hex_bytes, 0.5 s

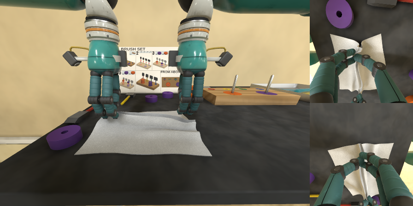R 76 104 238, 0 100 -1, 1 -1 -100, 0, tips 0 -1 143, 12 3 146, -12 -1 145. L -103 104 236, -1 100 -1, 1 1 100, 0, tips 0 -9 140, 12 -21 145, -12 -21 145. Base. Head 0 20. Camera 155, 0 34 94, 100 0 0

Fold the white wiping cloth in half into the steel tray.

8017FF83C800800800AB080069480580097581780095F81C800800800800800800FFF800800800800800800800800800800800800800800
